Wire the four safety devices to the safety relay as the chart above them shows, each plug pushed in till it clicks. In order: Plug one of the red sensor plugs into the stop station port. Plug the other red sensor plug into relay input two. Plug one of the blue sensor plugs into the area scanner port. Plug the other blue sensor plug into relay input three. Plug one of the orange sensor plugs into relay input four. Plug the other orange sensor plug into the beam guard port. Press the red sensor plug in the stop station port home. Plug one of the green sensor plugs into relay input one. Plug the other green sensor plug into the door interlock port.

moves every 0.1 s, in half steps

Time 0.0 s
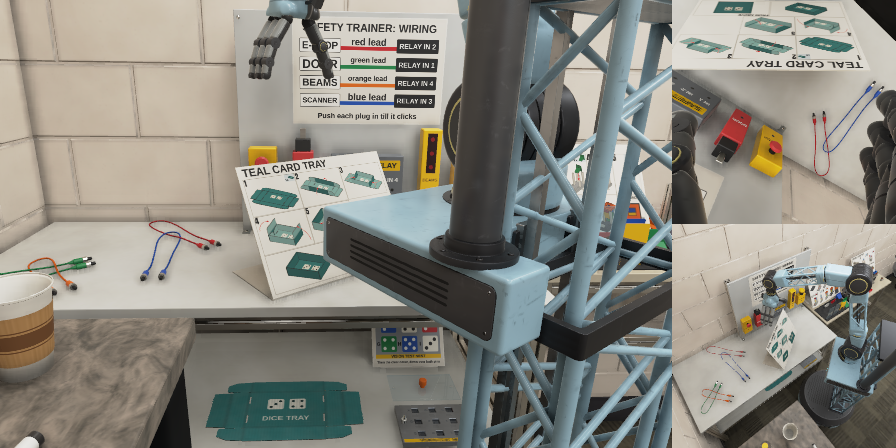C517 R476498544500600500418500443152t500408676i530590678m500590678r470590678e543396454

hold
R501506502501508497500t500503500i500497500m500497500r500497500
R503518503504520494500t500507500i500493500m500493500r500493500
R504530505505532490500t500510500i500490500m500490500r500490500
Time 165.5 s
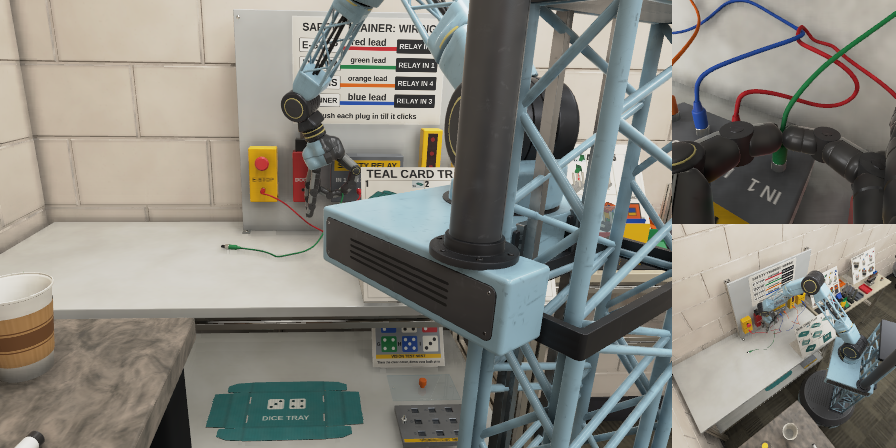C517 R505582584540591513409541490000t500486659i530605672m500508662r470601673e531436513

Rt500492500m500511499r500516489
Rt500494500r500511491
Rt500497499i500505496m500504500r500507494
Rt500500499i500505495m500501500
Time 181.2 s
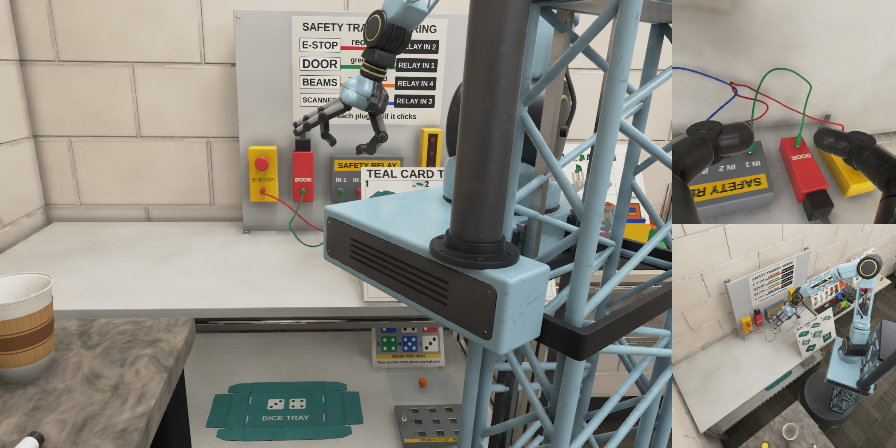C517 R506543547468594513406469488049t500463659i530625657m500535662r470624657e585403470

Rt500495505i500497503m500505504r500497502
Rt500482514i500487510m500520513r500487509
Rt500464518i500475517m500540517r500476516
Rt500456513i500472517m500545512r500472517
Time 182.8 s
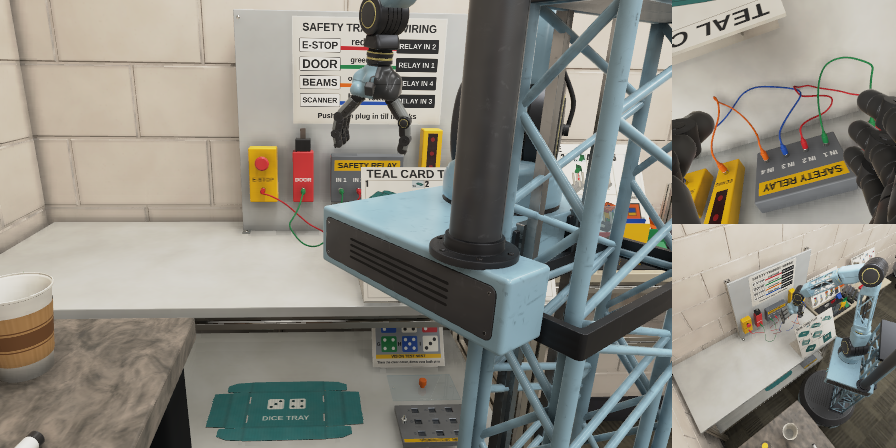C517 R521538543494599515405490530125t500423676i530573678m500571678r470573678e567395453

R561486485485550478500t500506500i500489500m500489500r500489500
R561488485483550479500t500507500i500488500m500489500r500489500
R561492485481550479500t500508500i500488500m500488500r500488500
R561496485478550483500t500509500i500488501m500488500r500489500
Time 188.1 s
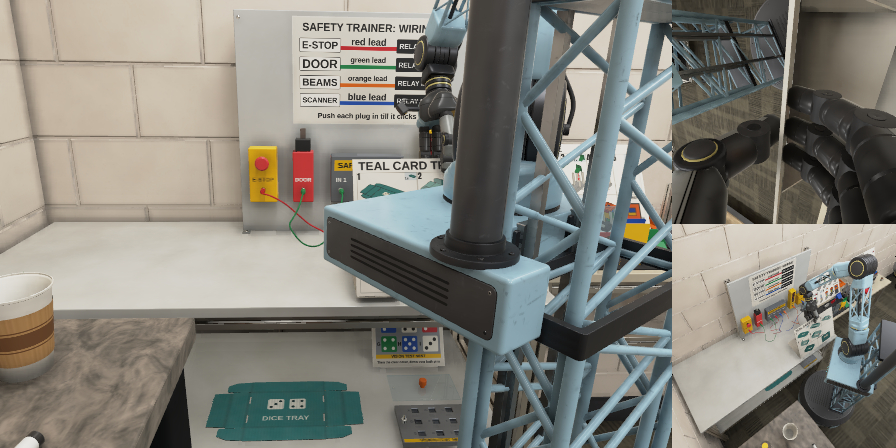C517 R559549519504587450493550586000t500488675i530510677m500509678r470508678e578404475

R417494507498486501500
R412494506498486501500e476508520
R410494507500486500500e475510523
R410496507500486500500e472512526
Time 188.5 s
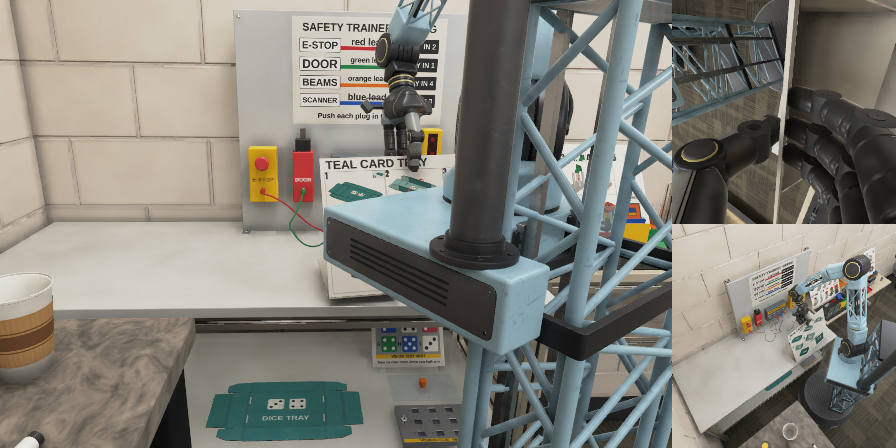C517 R540548520510587451484550585000t500488675i530510677m500509678r470508678e572405479

R408500506500486500500e469514529
R410504507498486501500
R410504507498486501500
R410508507501486502500
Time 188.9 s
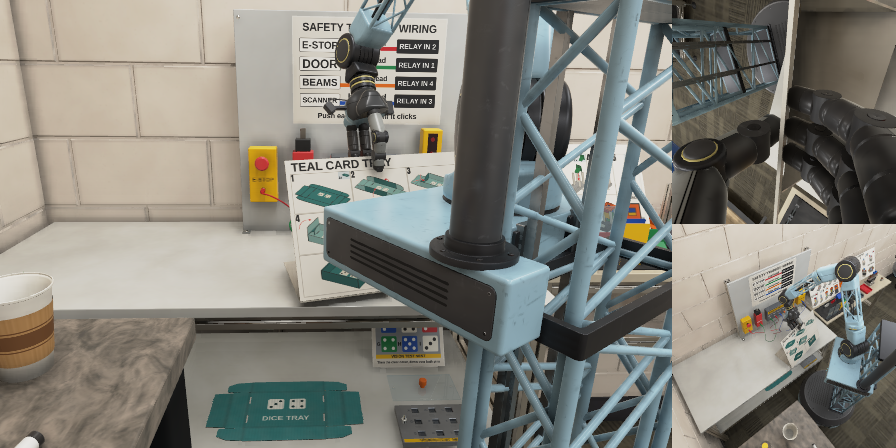C517 R520549522516586452475550582000t500488675i530510677m500509678r470508678e564409487

R412510506501486502500
R419510512500488500500
R424510521500490500500
R437508531498492501500
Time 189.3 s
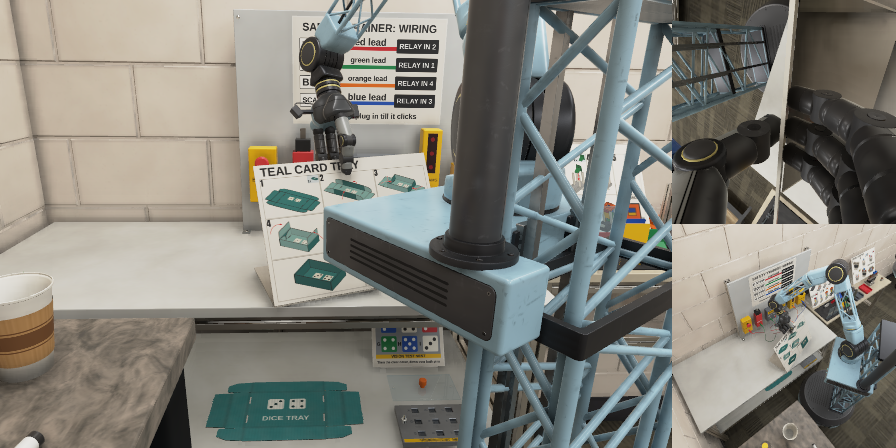C517 R503551525520586454467550580000t500488675i530510677m500509678r470508678e555415495

R451506538499494503500e479532540
R465506543e487530537
R473504547e487528533
R479504545e487528528
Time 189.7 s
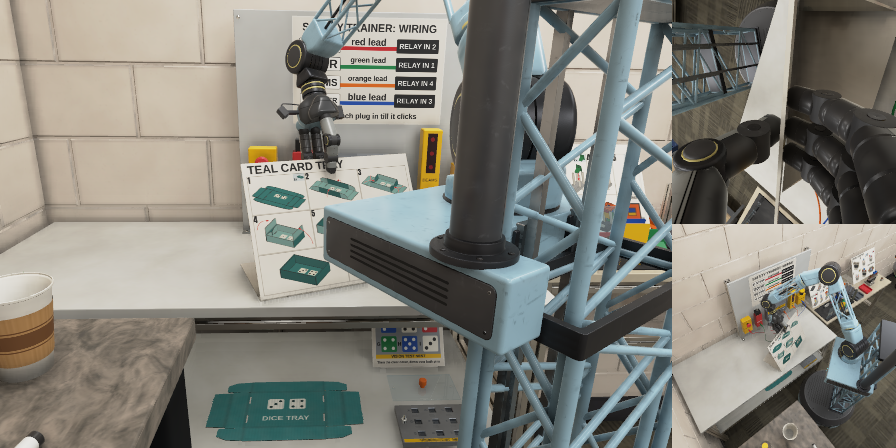C517 R496552535520586454465550579000t500488675i530509677m500509678r470509678e551422503

R482508541e489526526
R486512531e489522521
R492516518502500499500t500519490i500490496m500489495r500489495e492518518
R499514509t500508496i500496498m500495498r500496498
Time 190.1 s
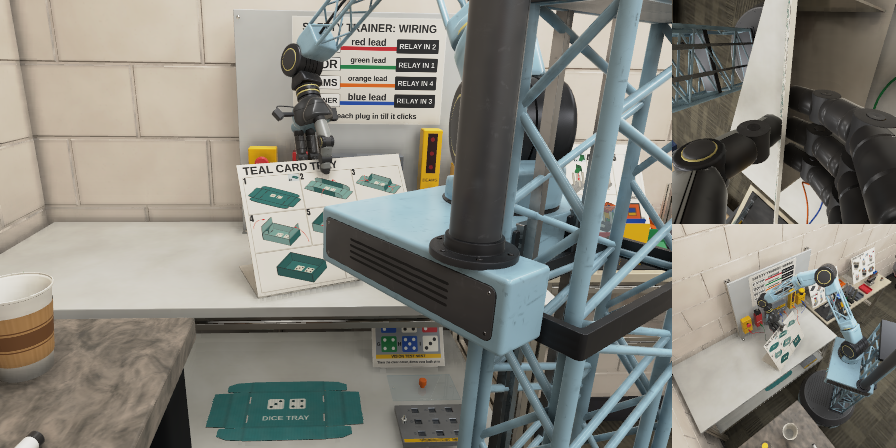C517 R493554540520586454465550579000t500488675i530509677m500509678r470508678e549426508

Rt500501500i500501500m500501500r500501500
R503512503t500501500
Rt500501500i500502501m500502501r500502501
Rt500501499i500502500m500502500r500502500
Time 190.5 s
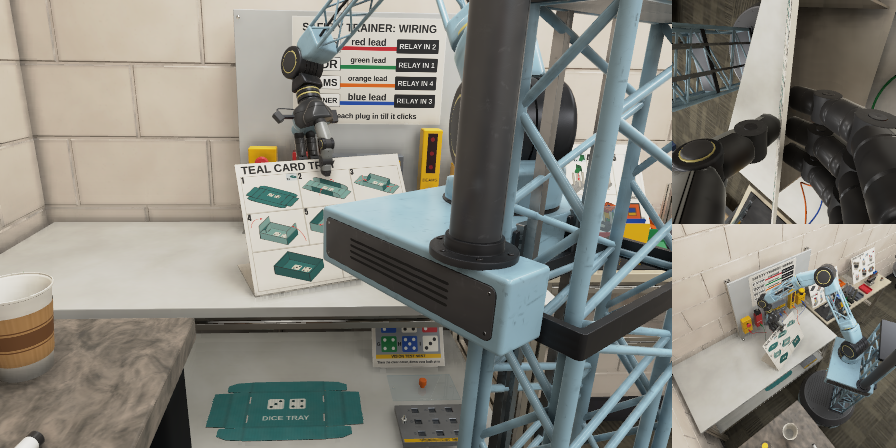C517 R493556541520587454465550579001t500485676i530510677m500510678r470509678e549427509

Rt500499499i500503500m500503500r500504500
Rt500495499i500507500m500507500r500508500
Rt500492499i500507500m500508500r500508500
Rt500494500i500505501
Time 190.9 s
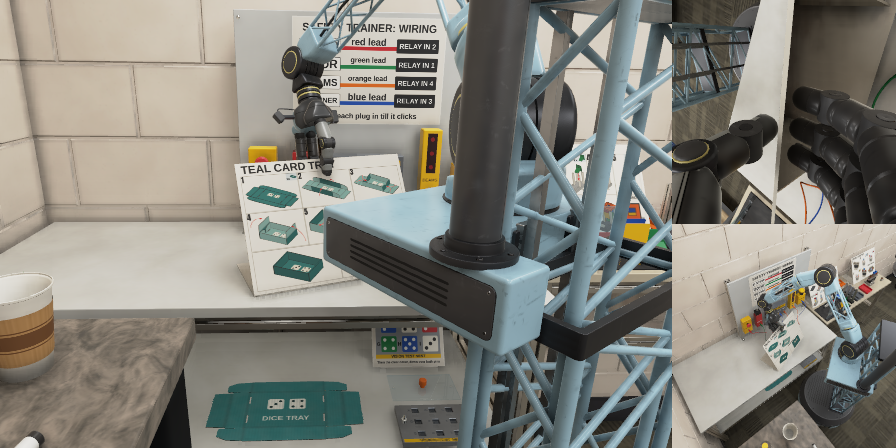C517 R493556541520587454466550579010t500482675i530516677m500515678r470515678e549427509

hold
Rt500500501
R500498500t500499500i500502500m500502500r500503500
R497480508t500495500i500506500m500505500r500506500
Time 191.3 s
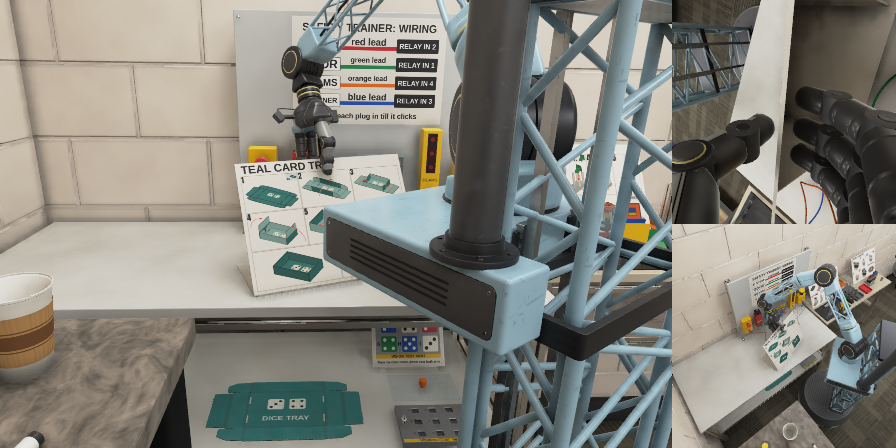C517 R493555541520587454466550579017t500479676i530519678m500519678r470519678e549427509

R491458521t500492500i500509500m500509500r500509500
R487444528t500489500i500511500m500511500r500511500
R486436529t500488500i500512500m500512500r500512500
R490432513t500487500i500512500m500512500r500512500
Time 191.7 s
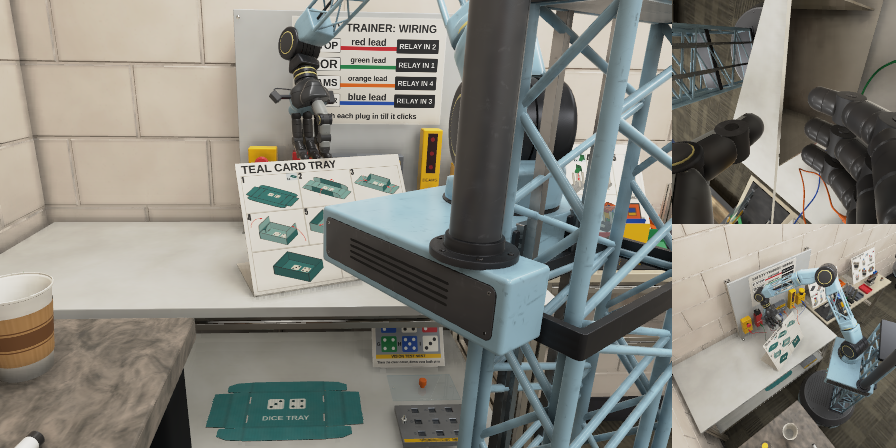C517 R490542547520587454465550580040t500468676i530531678m500531678r470531678e548425506

R495430491t500487500i500512500m500512500r500512500
R498430473t500487500i500512500m500512500r500512500e510468464
R499432464t500487500i500512500m500512500r500512500e512464459
R502444467t500489500i500511500m500511500r500511500e509468462
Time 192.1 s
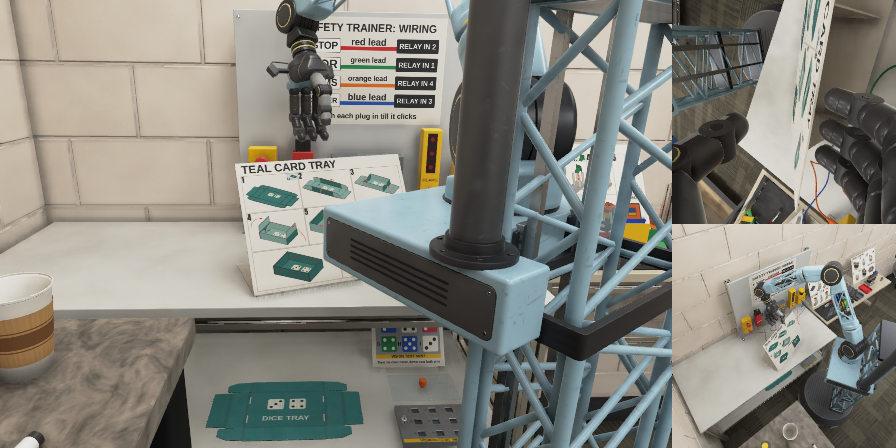C517 R490529542520587455465549580065t500455676i530543678m500543678r470543678e550418498

R502456471i500507500m500507500r500507500
R500474483
hold
hold
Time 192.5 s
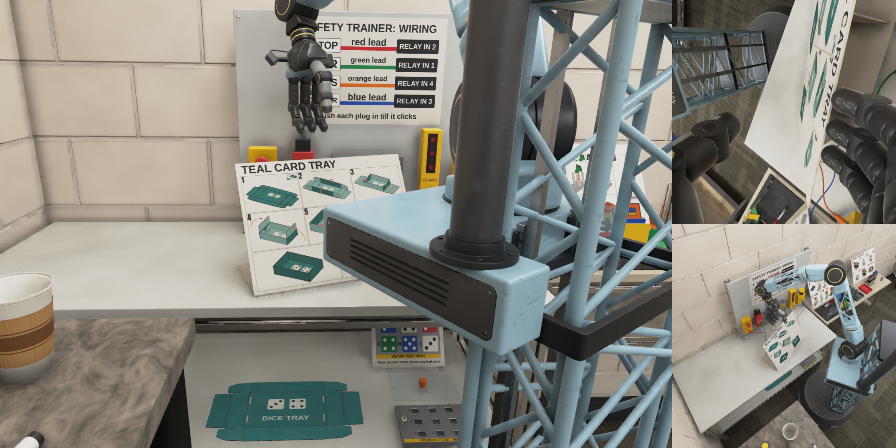C517 R490523538520587455465550580078t500448676i530550678m500550678r470550678e550414494

hold
R502500499
hold
hold
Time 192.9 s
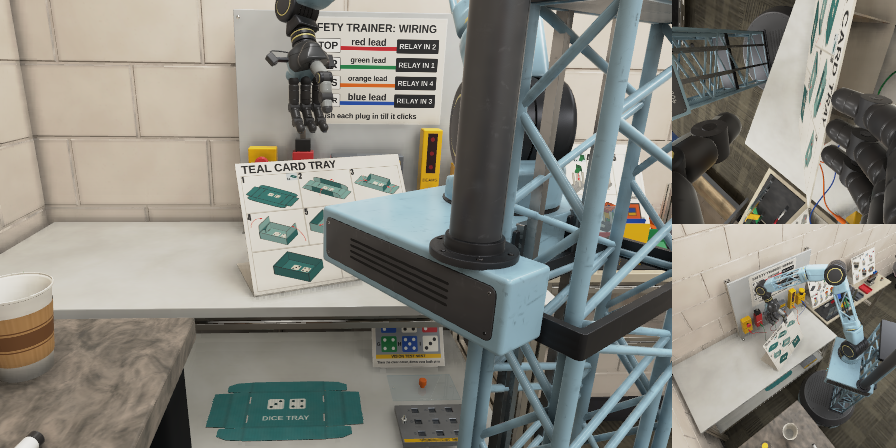C517 R490523538520587454465550579079t500448676i530550678m500550678r470550678e550414494

hold
hold
hold
hold
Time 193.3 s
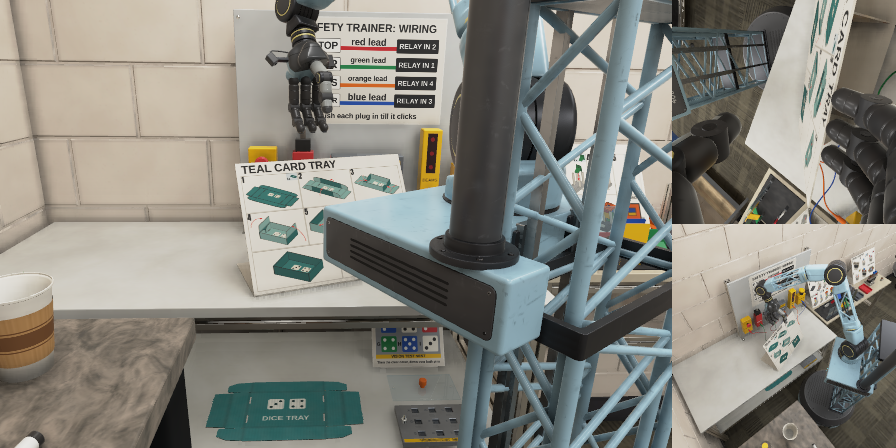C517 R490523538520587454465550579079t500448676i530550678m500550678r470550678e550414494

done
